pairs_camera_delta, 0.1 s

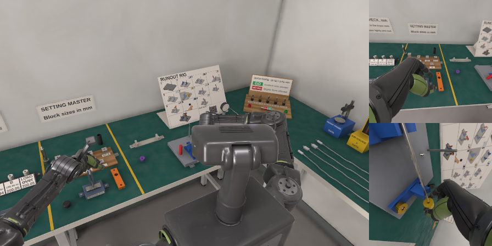R 174 60 1355, 68 45 58, -48 -32 82, 15, tips 15 26 124, 16 66 125, 6 46 63, -10 42 56, -22 42 51. L -317 153 960, 44 40 80, 68 44 -59, 11, tips 15 -29 124, 15 -65 125, 7 -44 74, -10 -40 66, -21 -39 60. Base. Camera 882, 2 -82 -57

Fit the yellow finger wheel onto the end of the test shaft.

R: position x=-3 y=+0 z=-2 rotation rx=+0.0 ry=-0.1 rz=+0.0 grip=-15 thumb thumb_x=+2 thumb_y=+20 thumb_z=-7 index index_x=+3 index_y=-21 index_z=-7 middle middle_x=+0 middle_y=+0 middle_z=+0 ring ring_x=+0 ring_y=+0 ring_z=+0 little little_x=+0 little_y=+0 little_z=+0 | L: position x=+0 y=+0 z=+0 grip=+1 thumb thumb_x=+0 thumb_y=+0 thumb_z=+0 index index_x=+0 index_y=+0 index_z=+0 middle middle_x=+0 middle_y=+0 middle_z=-1 ring ring_x=+0 ring_y=+0 ring_z=+0 little little_x=+0 little_y=+0 little_z=+0
